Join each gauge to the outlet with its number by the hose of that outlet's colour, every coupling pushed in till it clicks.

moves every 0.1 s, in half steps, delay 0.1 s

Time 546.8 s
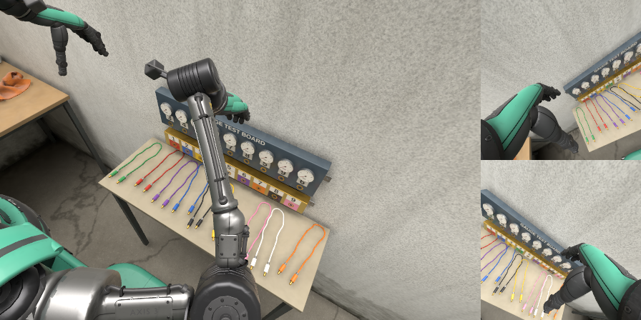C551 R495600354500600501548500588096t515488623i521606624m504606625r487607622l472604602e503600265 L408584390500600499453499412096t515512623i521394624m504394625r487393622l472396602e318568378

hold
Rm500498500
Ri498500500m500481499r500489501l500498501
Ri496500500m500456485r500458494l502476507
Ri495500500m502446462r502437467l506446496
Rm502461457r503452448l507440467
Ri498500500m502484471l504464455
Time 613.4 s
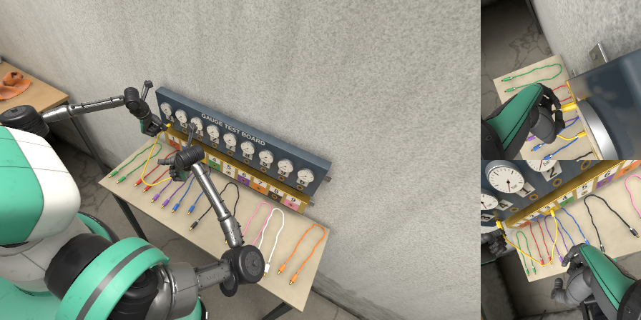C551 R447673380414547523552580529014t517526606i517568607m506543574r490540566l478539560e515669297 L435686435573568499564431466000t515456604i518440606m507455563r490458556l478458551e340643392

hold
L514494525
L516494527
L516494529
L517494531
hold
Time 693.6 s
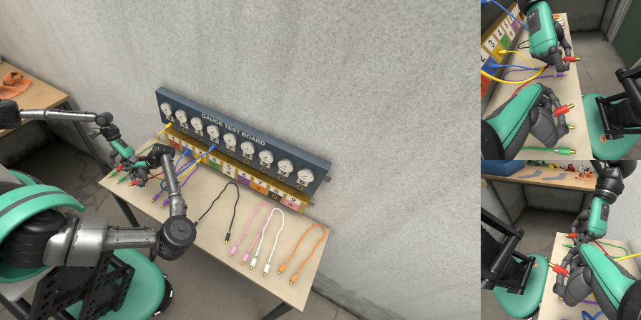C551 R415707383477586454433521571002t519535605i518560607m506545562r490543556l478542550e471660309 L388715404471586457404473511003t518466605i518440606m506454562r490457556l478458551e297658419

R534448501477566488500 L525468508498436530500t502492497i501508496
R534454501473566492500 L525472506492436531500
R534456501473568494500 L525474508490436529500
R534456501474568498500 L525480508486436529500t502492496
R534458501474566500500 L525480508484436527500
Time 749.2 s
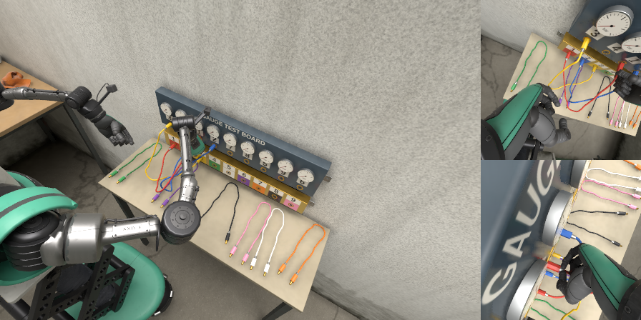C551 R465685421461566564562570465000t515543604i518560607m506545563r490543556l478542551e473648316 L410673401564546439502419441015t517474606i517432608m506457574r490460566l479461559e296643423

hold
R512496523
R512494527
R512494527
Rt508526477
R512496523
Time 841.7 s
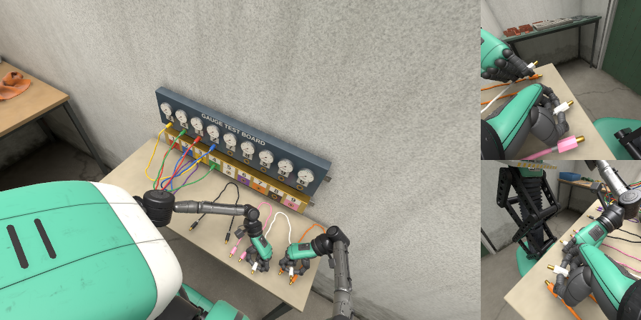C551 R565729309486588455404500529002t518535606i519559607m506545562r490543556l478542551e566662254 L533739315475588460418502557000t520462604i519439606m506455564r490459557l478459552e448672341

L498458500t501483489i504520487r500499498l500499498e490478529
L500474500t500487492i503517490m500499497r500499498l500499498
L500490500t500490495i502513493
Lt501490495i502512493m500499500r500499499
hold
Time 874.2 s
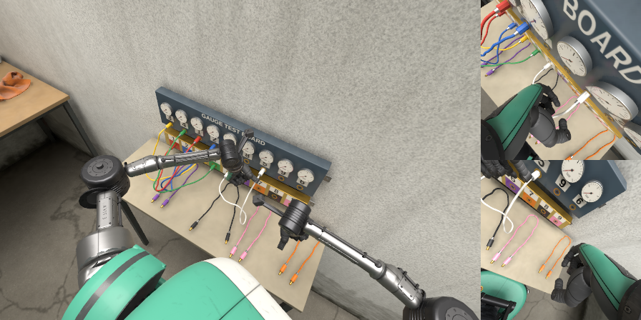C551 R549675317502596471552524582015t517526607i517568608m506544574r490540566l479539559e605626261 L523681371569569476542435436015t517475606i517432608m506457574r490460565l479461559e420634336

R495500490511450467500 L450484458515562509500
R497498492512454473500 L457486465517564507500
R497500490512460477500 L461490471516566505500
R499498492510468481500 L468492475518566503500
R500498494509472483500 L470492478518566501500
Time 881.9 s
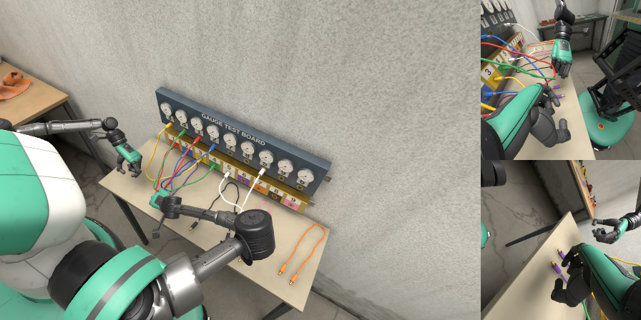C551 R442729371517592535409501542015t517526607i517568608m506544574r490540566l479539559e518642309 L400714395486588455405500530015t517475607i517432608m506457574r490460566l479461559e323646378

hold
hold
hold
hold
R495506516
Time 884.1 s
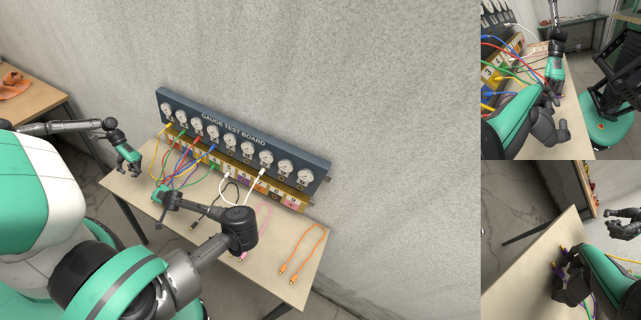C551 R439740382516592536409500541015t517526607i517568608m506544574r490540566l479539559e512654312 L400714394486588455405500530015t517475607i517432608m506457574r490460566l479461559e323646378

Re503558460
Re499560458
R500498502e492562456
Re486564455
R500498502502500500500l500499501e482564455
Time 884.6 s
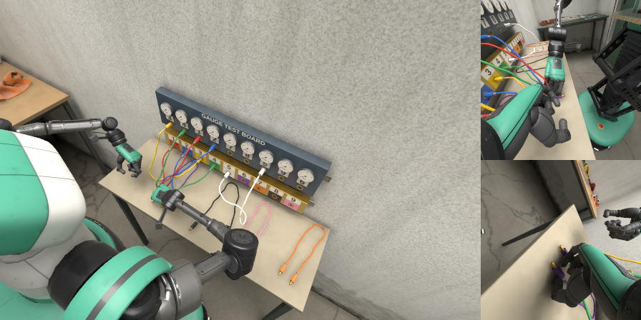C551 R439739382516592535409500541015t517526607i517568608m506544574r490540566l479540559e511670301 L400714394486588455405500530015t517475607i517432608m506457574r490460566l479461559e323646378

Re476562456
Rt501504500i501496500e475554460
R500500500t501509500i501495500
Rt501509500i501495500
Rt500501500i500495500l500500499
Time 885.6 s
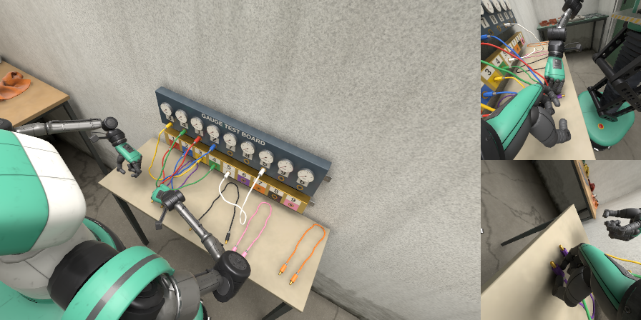C551 R439740382516592536409500540004t518532606i518559607m507544573r490540564l479539558e507680294 L400714394486588455405500530015t517475607i517432608m506457574r490460566l479461559e323646378

Rm500500497r500500497l501500497
Rt500503498i500496498m500500497r500500497
Ri501495498m500500497l500500498
Rt500504498m500500497r499501498l500501498
Rm500500497r499501498
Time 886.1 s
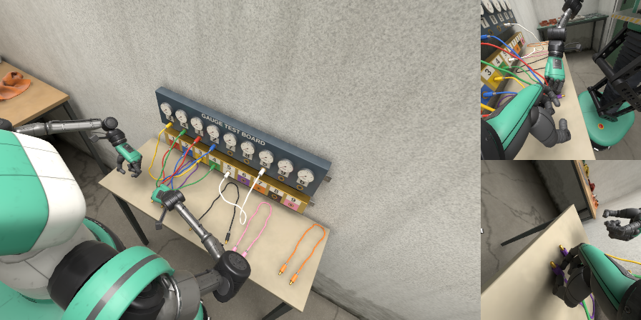C551 R439740382516592536409500540004t518533606i518559608m507544568r491540560l479539554e507680294 L400714394486588455405500530015t517475607i517432608m506457574r490460566l479461559e323646378

Rm500500497
Rm500501498r500501498l500501499
R500502500496500500500i501494498
R500502496490500505500m500500499l500501499
R499502490483500507500t501505497i501494497m500500499r500501499l500501499
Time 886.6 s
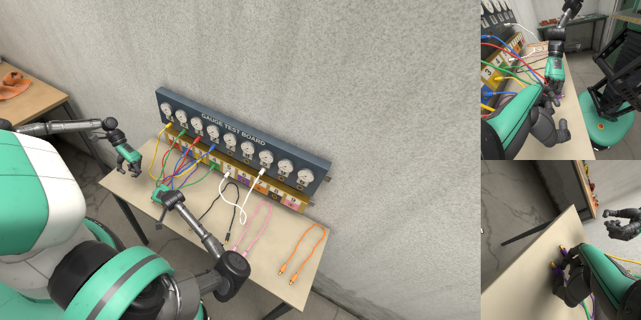C551 R439740382516592535409500540004t517533606i519559608m507545564r490541558l478541552e507679294 L400714394486588455405500530015t517475607i517432608m506457574r490460566l479461559e323646378

R499502484475500510500t501506497i501493496l500501499
R496504480469500513500i501492496r500501499
R496502480467500515500l500500499
R496504478465500515500
R496504478463498515500t501507497
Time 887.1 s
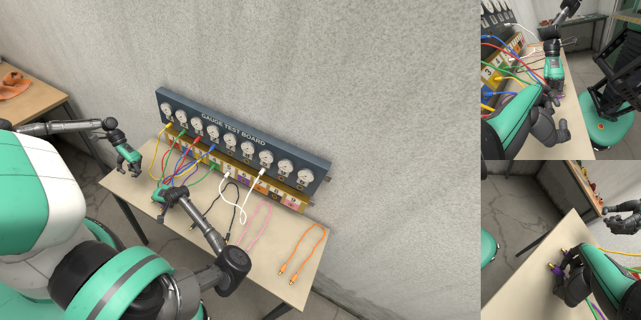C551 R438740377504599510409499541004t517533607i518559608m507545563r490543556l478542551e507677298 L400714394486588455405500530015t517475607i517432608m506457574r490460566l479461559e323646378

R496504478463498513500
R494502478463500513500
R494502478463500515500
R496502478465500515500
R496502478467500515500
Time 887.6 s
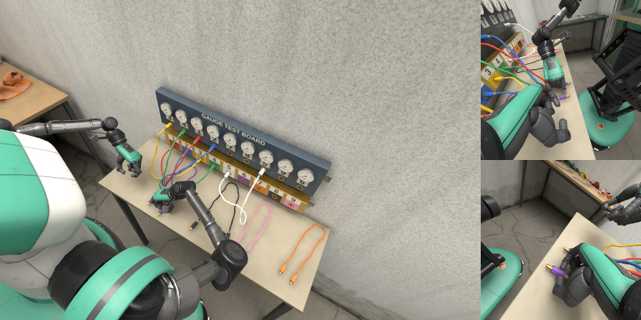C551 R436740370490597479409500540004t518533607i518558608m507545563r490543556l478542551e503678302 L400714394486588455405500530015t517475607i517432608m506457574r490460566l479461559e323646378

R496500480469500513500
R495500484471500512500
R497500488477500510500
R497500490484500505500
hold
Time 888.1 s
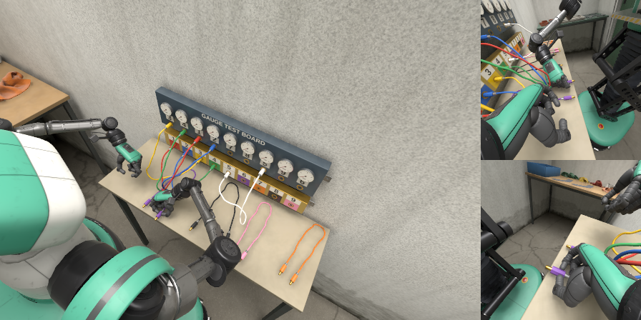C551 R435740366481589459409500541004t518533607i518558608m507545563r490543556l478542551e499679304 L400714395486588455405500530015t517475607i517432608m506457574r490460566l479461559e323646378

hold
hold
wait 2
Rt500503498i500497498m500499503r500499502l501499502
Rt500499500i500503499m500498507r500498506l501499503
Rt499496500i499507500m500500508r500499505l500499505
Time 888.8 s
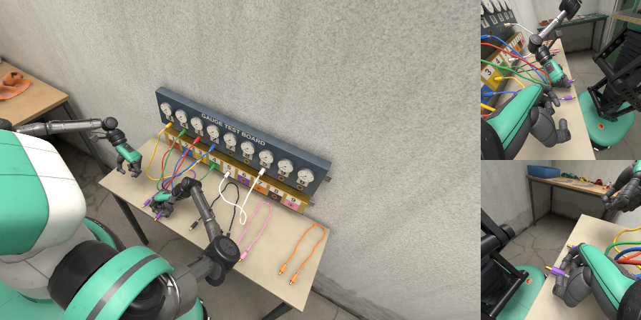C551 R435740365481589458409500541003t518533606i518559608m507543567r490541559l478541553e499679304 L400714395486588455405500530015t517475607i517432608m506457574r490460566l479461559e323646378

Rm500500506r500499503l500499504
Rt500497500m500500505r500500502
Rr500500502l500500502
Rr500500502
Rr500500502l500500502
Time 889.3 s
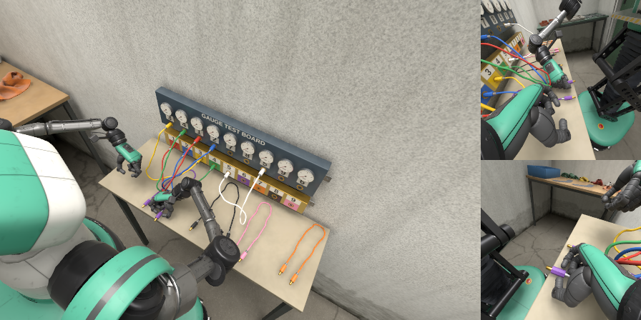C551 R435740365481589458409500541011t517529606i517565608m507543574r490541564l478540557e499679304 L400714394486588455405500530015t517475607i517432608m506457574r490460566l479461559e323646378

R500504498r500500502
R498506496l501499502
R498506496l501499501
R498504496
Rm499501500
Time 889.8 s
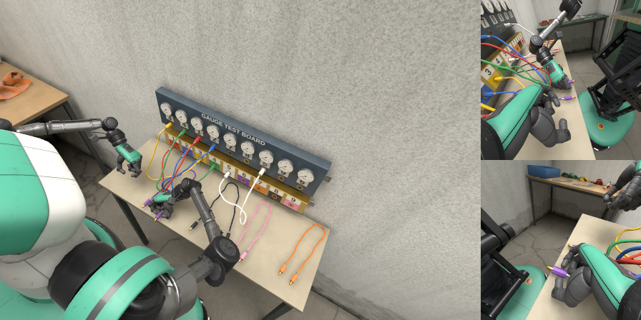C551 R435741365481589458409500541011t518529606i517565608m507543574r490541566l479539560e499679304 L400714394486588455405500530015t517475607i517432608m506457574r490460566l479461559e323646378

hold
hold
Rm500500501
hold
R500502500498498500500t500504500i501495500
R502502500498494500500t500505500
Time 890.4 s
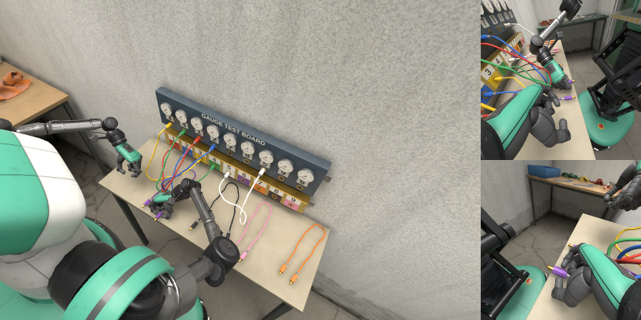C551 R435741365481589458409500541011t518529606i517565608m506544573r490541566l479539560e499679304 L400714394486588455405500530015t517475607i517432608m506457574r490460566l479461559e323646378

R504500500500492500500i501494500
Rt500499499i500499499
Rt500502499i500497498m500500499r500500499l500500499
Rt501505498i501494497m500500497r500500497l500500497
Rm500500497l501500497
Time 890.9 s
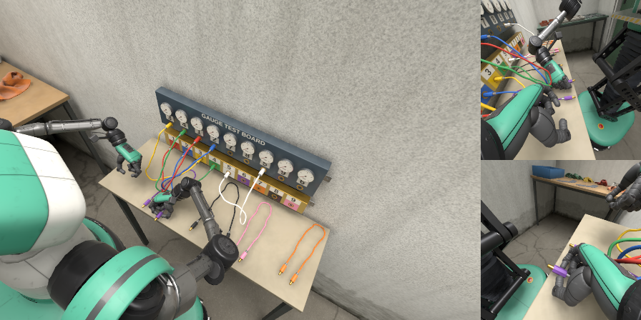C551 R435741365483589457407500537004t518532606i518560607m506544572r490541564l479539558e498679305 L400714394486588455405500530015t517475607i517432608m506457574r490460566l479461559e323646378

Rt500504498m500500497r500500497
Ri500496499m500500497r500500497l501501498
Rt500502499i500498499m500500497l500500498
R498498498m500500497r500501498l500500498 L500502494500502500500
R500492498l500501499 L496512480500508500500
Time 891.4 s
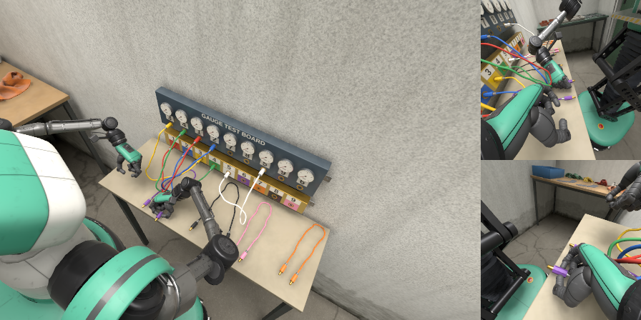C551 R435741365483589457407500537004t518533606i518560608m506544568r491540560l479539555e498679305 L400714394486588455405500530015t517475607i517432608m506457574r490460566l479461559e323646378

R502486498i501497498r499501499 L497526462500514500500
R504474498 L507536441500520500500
R509466493 L522540426500522500500e515512507
R527460486 L542540422500522500500
R542462476t500502499i500496499 L555536431502518500500
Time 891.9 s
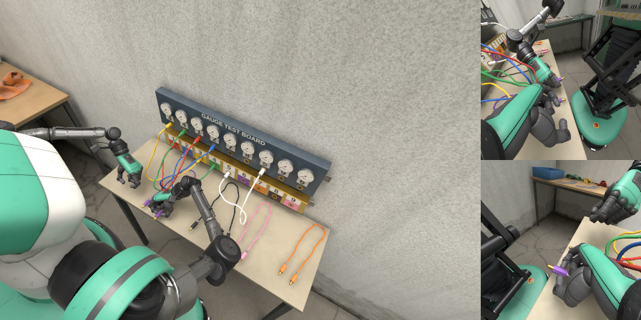C551 R437735363483589457407500537004t518533606i519560608m506544566r490542559l479541554e502677303 L403723380478588458411500546015t517475607i517432608m506457574r490460566l479461559e325649379

R548474472t500503499 L560534447500514500500
R546486470i500495498m500500499r500501499l500500499 L556528467500508500500
R536494475i501495498m500501498r500501498l500501498 L545524488500504498500
R525496484t500502499i500497498m500500499 L534518499
R513500491r500499500l501500500
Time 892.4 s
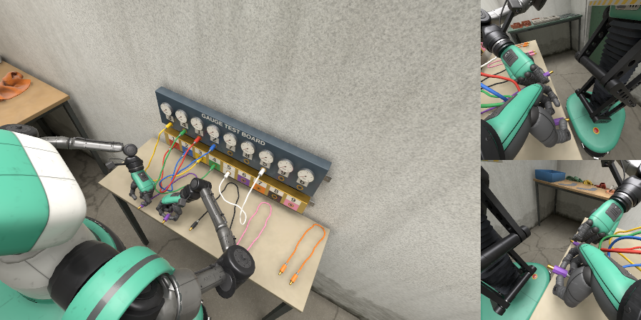C551 R447731357483589457407500537004t517533606i518560608m506545565r490542558l478541553e510676295 L415730372475588460415500552015t517475607i517432608m506457574r490460566l479461559e336656382

Rm500500501 L506502502500500500500
Ri501496499r500500501l500499501
hold
hold
hold
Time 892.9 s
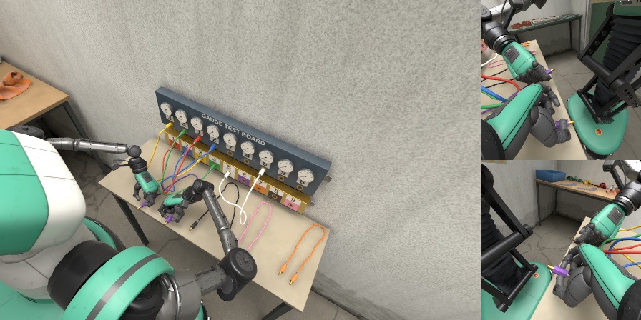C551 R448731356483588457407500537004t517533606i518560608m506545566r490542559l478540553e510676295 L416730372475588460415500553015t517475607i517432608m506457574r490460566l479461559e337656383

L498508506500516500500
L497520510500530500500
L497528512500538502500
L497532512500536502500e551514512
L497532508500526500500e541510509
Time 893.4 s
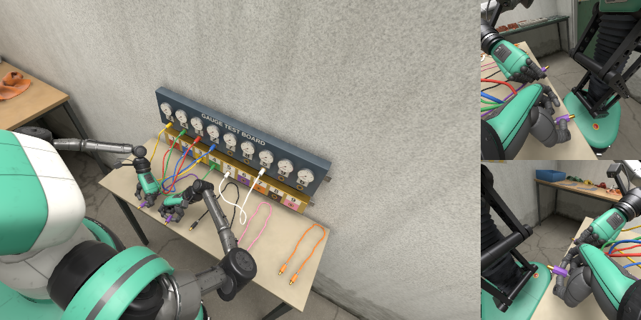C551 R448731356483588457407500537004t517533606i518560609m506545566r490542559l478540553e510676295 L415735375468588466427500569015t517475607i517432608m506457574r490460566l479461559e346659385

L498530504500514500500
L498522500
L500516500502502500500
hold
hold
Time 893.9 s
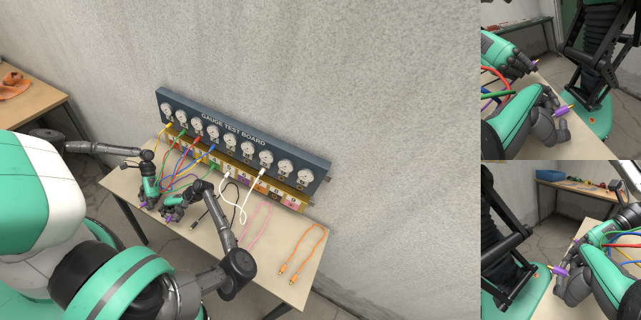C551 R448731356483588457407500537004t517533606i518560609m506545566r490542559l478540553e510676295 L415741376465588469434500575015t517475607i517432608m506457573r490460566l479461559e350661385

Lm500500502
hold
Lt500497499i500503500
L498502498t500491499i501508500m500499501
Lt501490498i501505498m500499500
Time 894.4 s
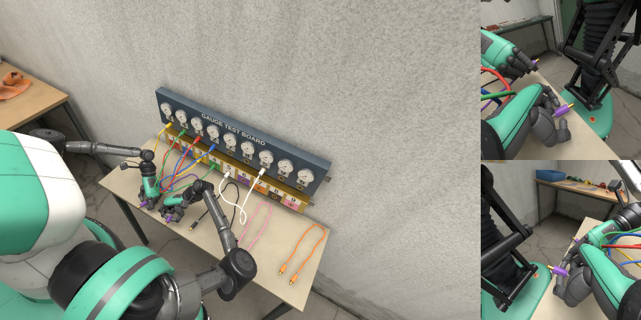C551 R448731356483588457407500537004t517533606i518560609m506545566r490542559l478540553e510676295 L415741376465589470434500575013t517473606i517434608m506457574r490460566l479461559e350661385

Lt502482492i503516491m500500498r500500497l500499498
Lt504473483i506524482m500500497l501500497
Lt504473482i506524483m500500497r500500497l501499497
Lt503477486i505522486m500500497r500500497l501499498
Lt502483490i504520489m500500497r500500497l500500498
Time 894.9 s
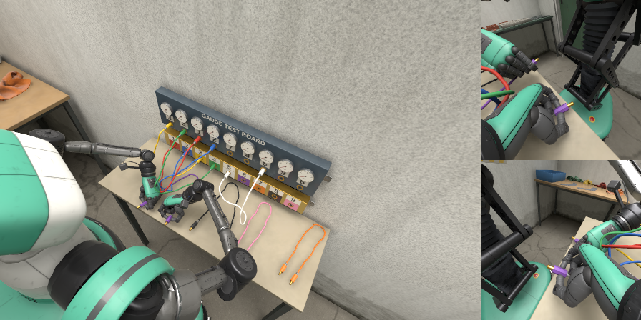C551 R448731356483588457407500537004t517533606i518560609m506545566r490542559l478540553e510676295 L415741376465589470434500575000t518462604i518439606m507456569r490460562l479460556e349661385

Lt502485490i504519489m500500497r500500497l500500498
Lt501488493i503516492m500500497r500500497l500500498
Lt501490494i502513493m500500497l500499498
Lm500500497r500499497l500499498
Lm500499498l500499498
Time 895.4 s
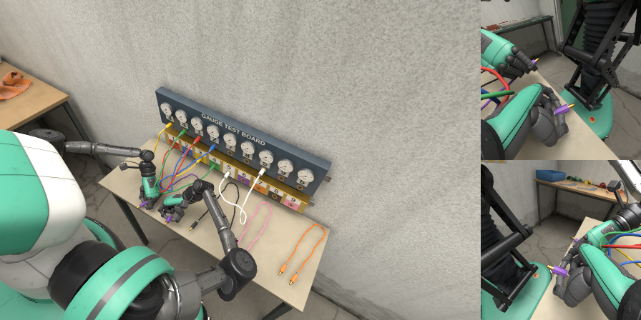C551 R448731356483588457407500537004t517533606i518560609m506545566r490542559l478540553e510676295 L415741376465589469434500575002t517465605i518440606m507456565r490460558l479460553e349661385

hold
Lt502488494i502512494m500499499r499499499l500499499
L500494500
L500486500
L500476500r500498499
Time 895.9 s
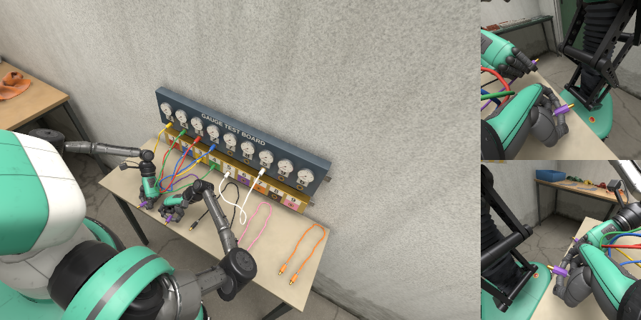C551 R448731356483588457407500537004t517533606i518560609m506545566r490542559l478540553e510676295 L415740376465589470434500575002t518465605i518440606m507455563r490458556l478458551e349661385

L500466498
L495458490
Rt501502500i500496498m500499501 L491458483
L488468479
L488480479
